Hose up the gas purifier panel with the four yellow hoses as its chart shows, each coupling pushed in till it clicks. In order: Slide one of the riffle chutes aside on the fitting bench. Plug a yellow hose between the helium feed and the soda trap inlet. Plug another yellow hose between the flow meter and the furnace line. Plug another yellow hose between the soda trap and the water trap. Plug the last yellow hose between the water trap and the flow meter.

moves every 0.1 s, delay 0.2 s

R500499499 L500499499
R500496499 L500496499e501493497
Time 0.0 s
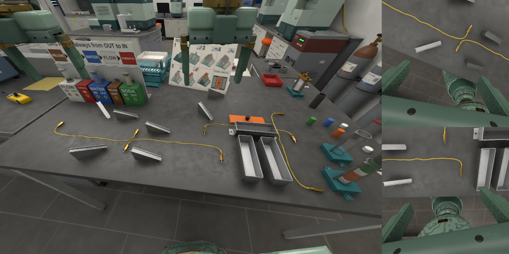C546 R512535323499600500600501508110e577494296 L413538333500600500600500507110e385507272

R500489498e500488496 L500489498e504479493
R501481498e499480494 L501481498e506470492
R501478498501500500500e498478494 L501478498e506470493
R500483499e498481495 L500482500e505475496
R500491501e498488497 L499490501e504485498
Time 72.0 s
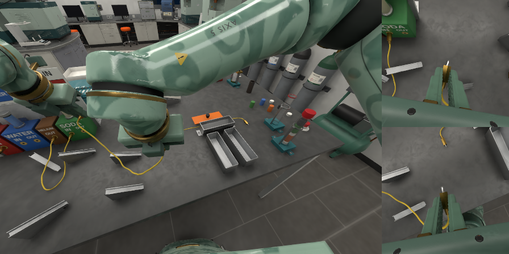C546 R481569301496594534600501509011e550501303 L408569333497591542600500508011e366527253

B499524508
L499500499 B498528510
B498533511
B498537513
B498541514
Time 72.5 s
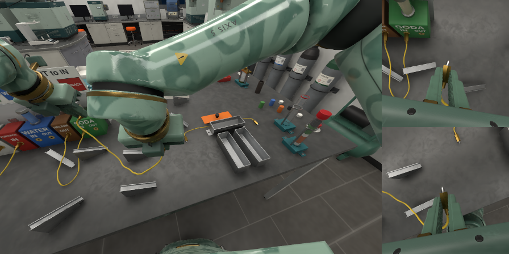C546 R481569301496594534600501509011e550501303 L408569333497591542600500508011e366527253

B498544515
B497546516
B497548516
B497550517
B497551517
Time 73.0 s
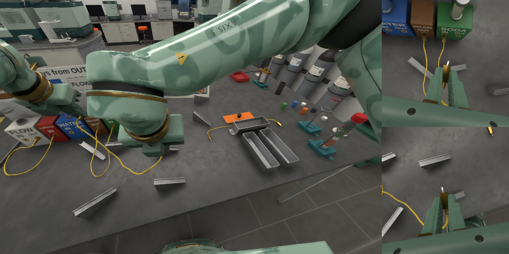C546 R481569301496594534600501509011e550501303 L408569332497591542600500508011e366527253

B497551517
B497550517
B498549517
B498548517
B497546516
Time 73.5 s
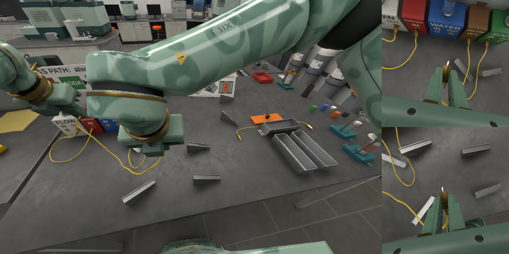C546 R481569301497594534600501509011e550501303 L408569333497591542600500508011e367527253

B497543515
B498540514
B498537512
B499532511
B499528509
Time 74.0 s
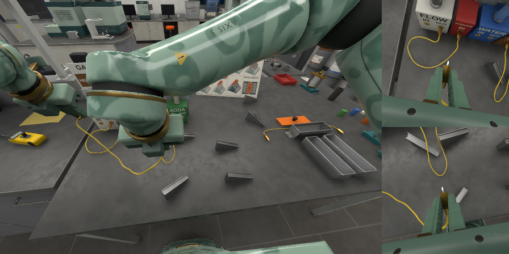C546 R481569301497594534600500509011e550501304 L408569333497591542600500508011e367527254

B499523508
B499518506
B499512504
B500507502
hold
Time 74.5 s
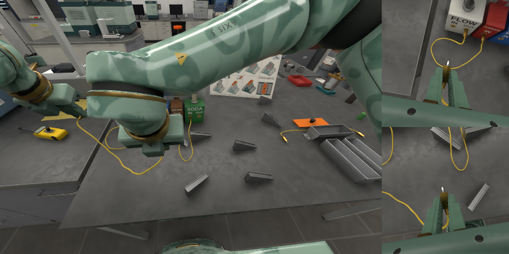C546 R481569301497594534600500509011e550501303 L408569333497591542600500508011e367527253

hold
hold
hold
hold
hold
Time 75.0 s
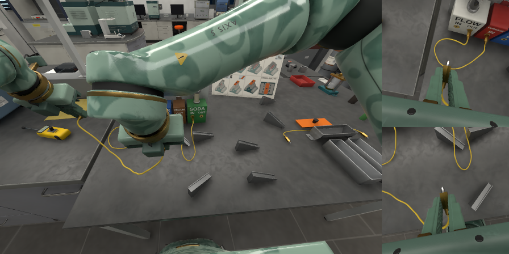C546 R481569301496594534600501509011e550501303 L408569332497591542600500508011e366527253

hold
hold
R504500505 L505500501
R508501512 L510502504
R515503522 L519503509
R521505531 L526505512
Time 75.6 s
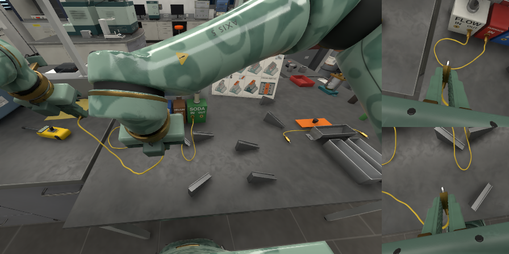C546 R482569302497594534600501509011e551501304 L409569333497591542600500508011e367527254

R526506539 L533506515
R530506545500501499500 L538507517
R531506548 L540507518
R531507548 L541508518
R531507548 L541508518
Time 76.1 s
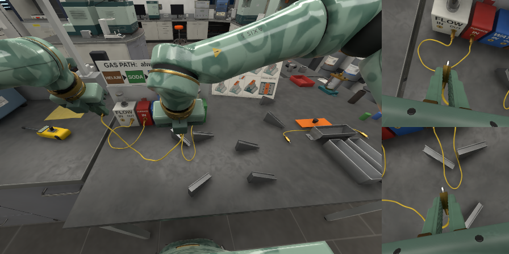C546 R493572321497594533600501508011e565505306 L424572340496591541600500508011e374524268

R531507548 L540507518
R530508546 L538509517
R527510543 L535511517
R519516537501501499500 L529517516
R511522530 L523523515
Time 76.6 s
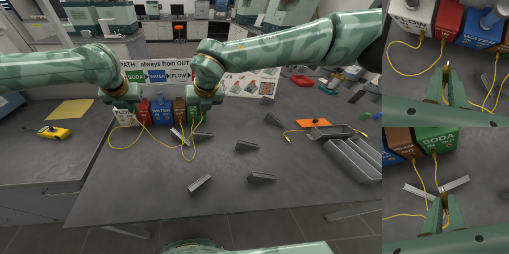C546 R510577347497594533600501508011e579511306 L446577350496591541600501508011e390523285

R503530522 L514530514
R497535515 L508535513
R494536510 L505536511e510520508
R494534507 L503534508e507518505
R496529505 L501529506e504517503
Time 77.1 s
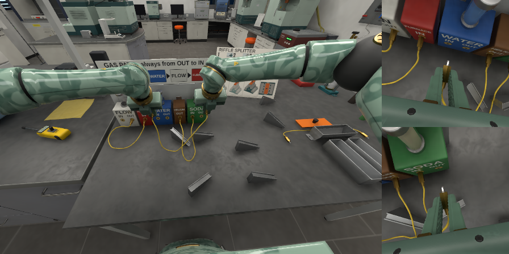C546 R516591363498594534600500507011e577521310 L457592359496591541600501508011e402531294

R497523503 L500523504e503514502
R499515502 L499516502
R499508500 L499509500
R500503499
hold
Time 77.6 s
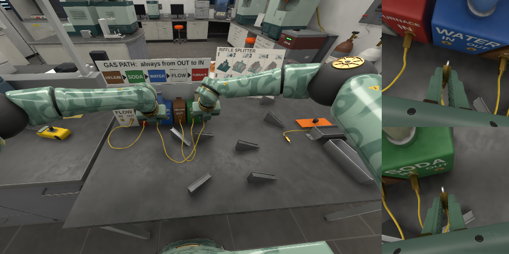C546 R514605366498594534600500507011e574530312 L458606363496591542600500508011e405539297

L500500500
hold
hold
R499500500 L498500504501501499500
R499500502 L496501510
